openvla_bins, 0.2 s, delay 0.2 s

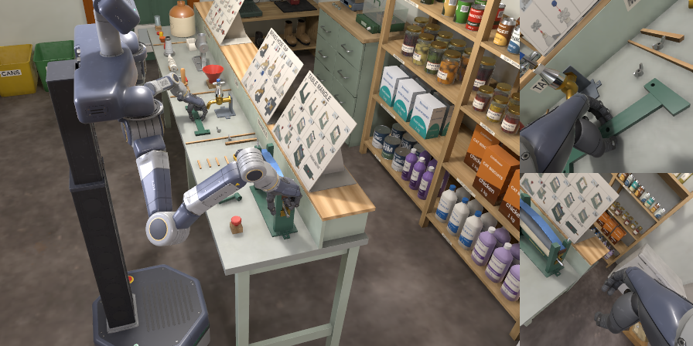R 63 101 1385, -2 79 61, 85 -31 43, 40, tips 15 20 124, 23 74 125, 6 75 125, -10 40 66, -21 39 59. L -308 -271 2361, -3 80 61, -96 16 -25, 27, tips 15 -25 125, 24 -67 126, 7 -67 126, -10 -40 66, -22 -40 59. Base. Camera 1243, 2 -79 -61

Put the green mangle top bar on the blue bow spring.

128 128 128 128 128 128 106 128 128 128 128 128 128 128 128 128 128 128 128 128 128 128 128 128 128 128 128 128 26 130 115 122 127 135 125 127 134 125 128 128 127 128 128 127 128 128 128
